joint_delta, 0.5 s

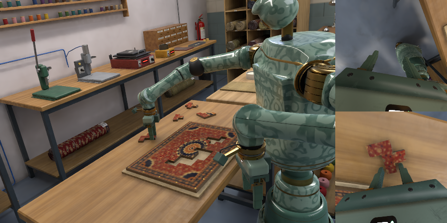R joints 89 36 -107 56 120 -81 59, 589 -336 879, 0 0 -100, -27 -96 0, 41. L joints 102 89 -99 129 -125 107 5, 331 392 1014, -1 0 -100, 0 -100 0, 69. Torso joints 354. Base. Camera 543 1003 1511, -3 -93 -36, -99 8 -12

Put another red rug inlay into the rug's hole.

R510506500512503490509460 L500500500501500500500500 B500500500
